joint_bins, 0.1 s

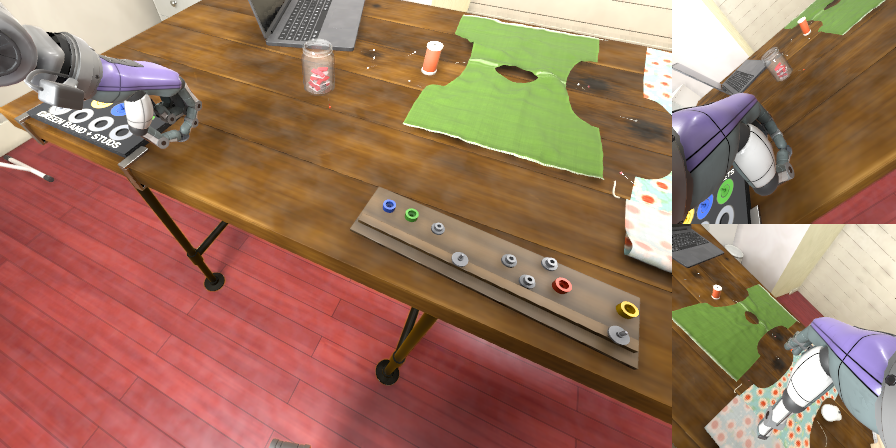R joints 151 69 -76 97 -92 96 -152, 500 -351 311, 0 0 -100, 100 0 0, 96, tips 15 -12 123, 21 106 124, 4 106 125, -13 107 122. L joints 90 84 -58 118 77 -51 16, 500 312 52, 7 -3 -100, -93 35 -7, 0, tips 17 -37 106, 19 -54 108, 6 -43 70, -10 -41 62. Torso joints 335. Base. Head 11 55. Camera 182 14 354, 56 11 -82, 20 -98 0

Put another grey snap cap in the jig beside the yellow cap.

128 128 128 128 128 128 128 255 128 128 128 128 128 128 128 128 128 128 128 128 127 130 129 116 134 128 118 0 128 128 128 128 128 128 128 128 128 128 128 128 128 128 128 128 128 128
